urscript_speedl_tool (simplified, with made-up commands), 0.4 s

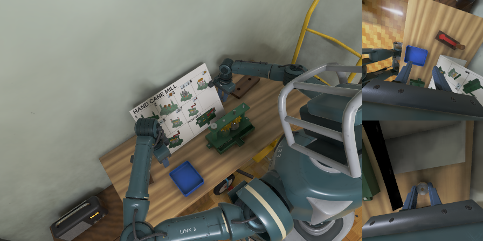R 83 1022 832, -11 99 -9, -64 0 77, 27. L -183 797 387, 0 100 -1, -60 0 80, 52. Base. Camera 1053, -11 82 56, 99 14 0

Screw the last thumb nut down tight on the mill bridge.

right: speedl(in_tool([0.028, -0.021, -0.166, 0.02, 0.00, -0.09]), a=5)
right: rq_move(254)
left: speedl(in_tool([0.000, 0.000, 0.000, 0.00, 0.00, 0.00]), a=5)
left: rq_move(135)
set_base([0.000, 0.000, 0.000])
